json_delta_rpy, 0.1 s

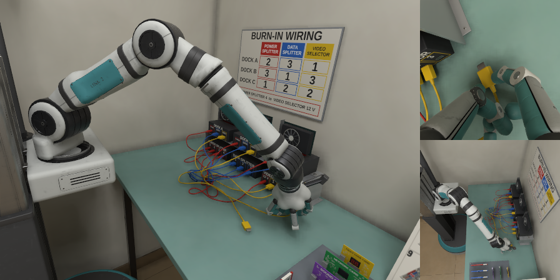R 617 -416 836, 51 9 -85, -85 -11 -52, 39, tips 0 28 99, 15 -4 146, 16 22 108, -16 22 108, -17 -1 146. Base. Camera 16 -758 1305, 56 75 -36, 81 -58 6

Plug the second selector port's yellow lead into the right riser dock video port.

{"arm": {"position": {"x": 2.4, "y": 12.4, "z": -2.0}, "rotation": {"roll": -0.4, "pitch": -0.4, "yaw": 2.5}, "grip": 0.24}}
